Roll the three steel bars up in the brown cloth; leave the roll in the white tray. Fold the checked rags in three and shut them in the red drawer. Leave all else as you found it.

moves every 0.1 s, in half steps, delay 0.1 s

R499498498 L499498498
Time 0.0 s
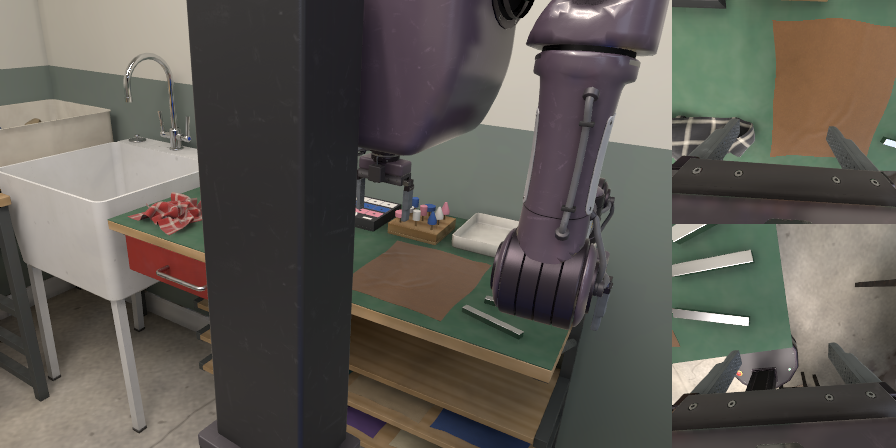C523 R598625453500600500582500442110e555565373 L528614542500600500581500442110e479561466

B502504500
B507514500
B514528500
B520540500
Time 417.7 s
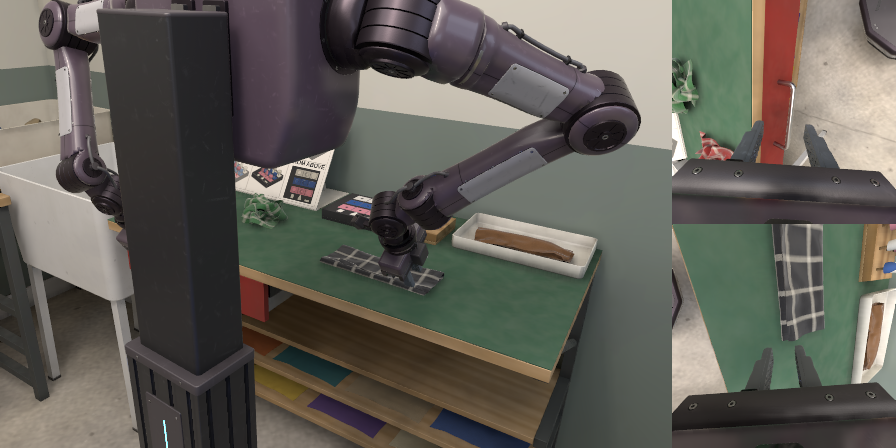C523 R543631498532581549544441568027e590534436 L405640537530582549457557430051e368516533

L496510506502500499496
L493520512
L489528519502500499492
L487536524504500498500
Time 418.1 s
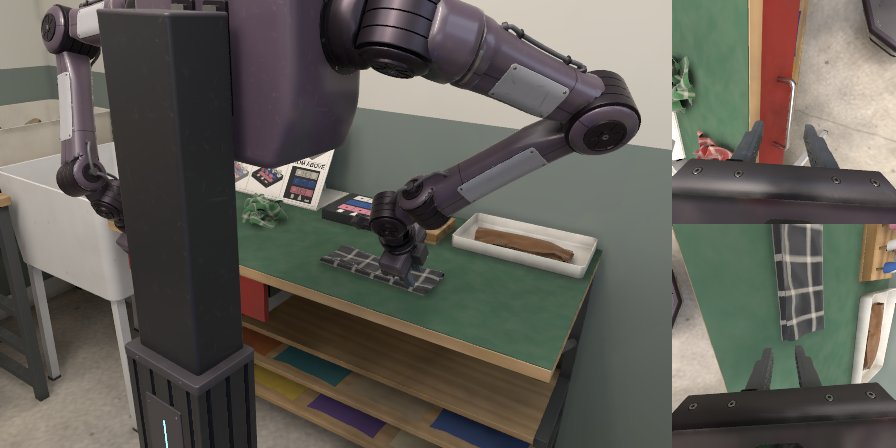C523 R543631498532581549544441568027e590534436 L403643540530582549457558431051e369519534

L485542528504500498488
L484544530
L483542529504498498485
L486538525
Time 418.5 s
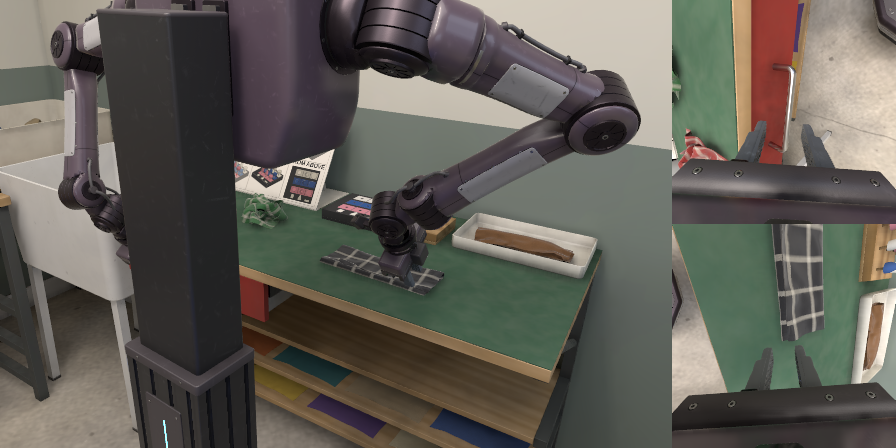C523 R543631498532581549544441568027e590534436 L400653547531580551458560432037e371526535

L487532520502500499500
L491520513
L495512507
L497506504
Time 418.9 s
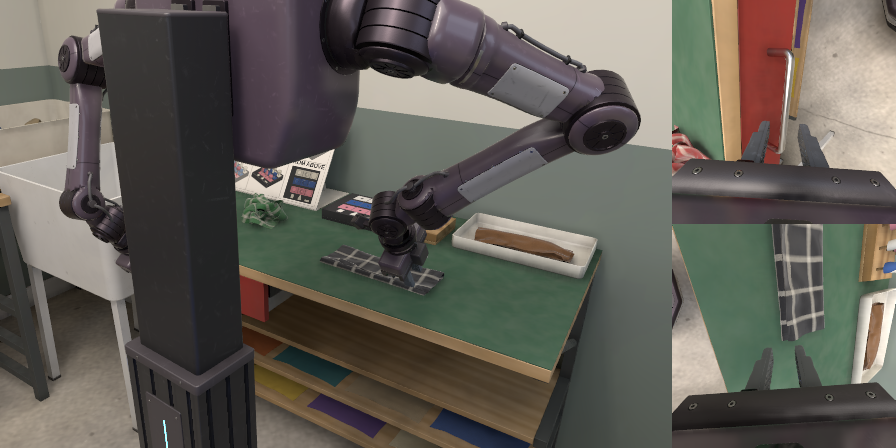C523 R543631498532581549544441568027e590534436 L397659551532579552459561433036e374533534

hold
hold
L504502500
L507506501502500499497
L514512502
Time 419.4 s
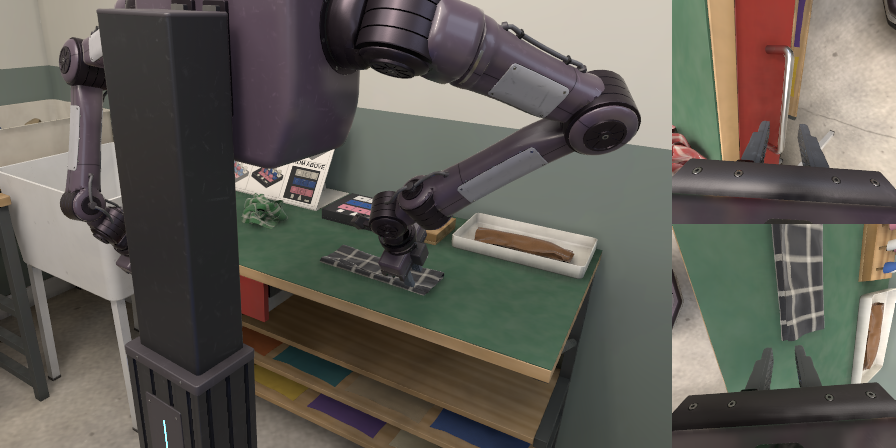C523 R543631498532581549544441568027e590534436 L397660551532579552459561433036e374533534

L518518505
L522522509
L523526511
L519526511
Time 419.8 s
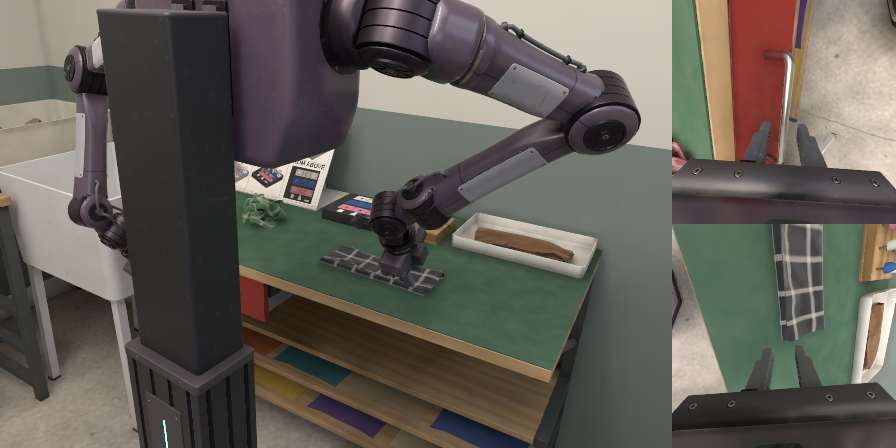C523 R543631498532581549544441568027e590534436 L401664553532579553459562433033e377537534

L514522511
L512518510
L509516509500500500497
L505512506
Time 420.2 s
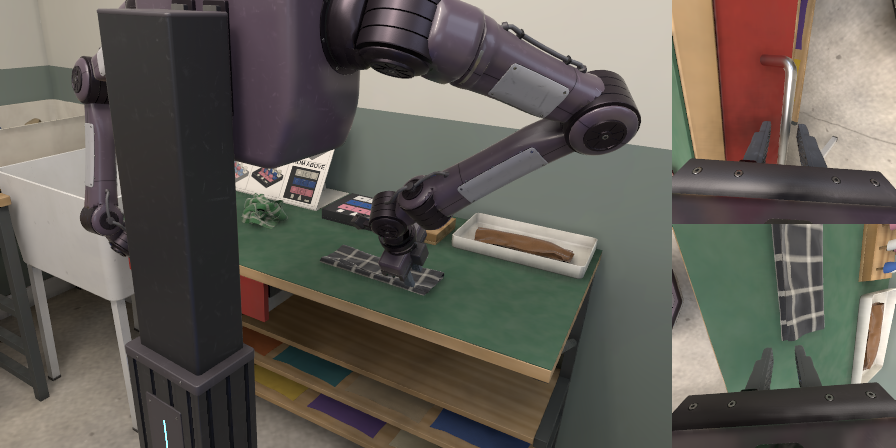C523 R543631498532581549544441568027e590534436 L404670556532579553459562433033e379542534

L504506503
hold
hold
hold
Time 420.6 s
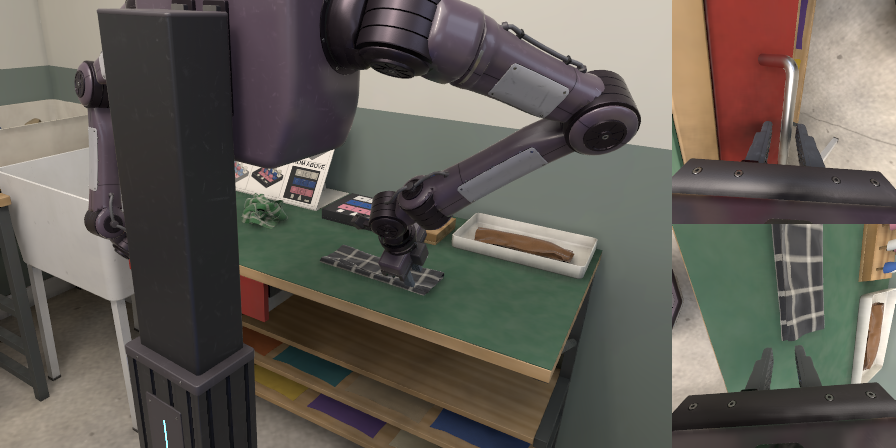C523 R543631498532581549544441568027e590534436 L405672557532579553459562433030e380544534

hold
hold
L499500498500500500471
hold
L501498497
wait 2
